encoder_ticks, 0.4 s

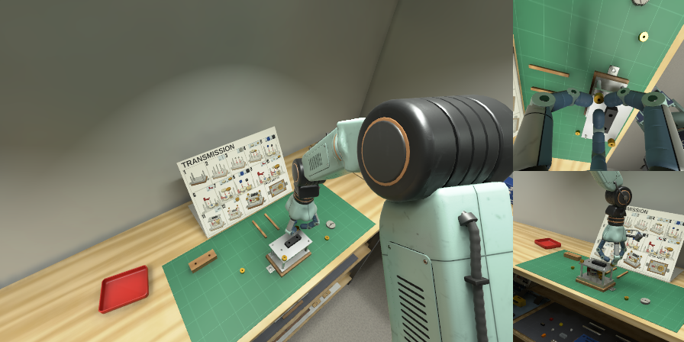R joints -2 28 105 0 39 168, 470 18 97, 1 0 -100, -97 -24 -1, 19, tips 0 -17 132, 15 9 132, -15 9 132. Torso joints 269. Base. Camera 57 201 724, 75 -8 -66, -11 -99 0
2025,2361,3247,2045,2486,3962,19,0,-17,132,15,9,132,-15,9,132,269,0,0,2048

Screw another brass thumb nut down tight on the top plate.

1986,2336,3273,2048,2487,3578,19,0,-17,132,15,9,132,-15,9,132,269,0,0,2048
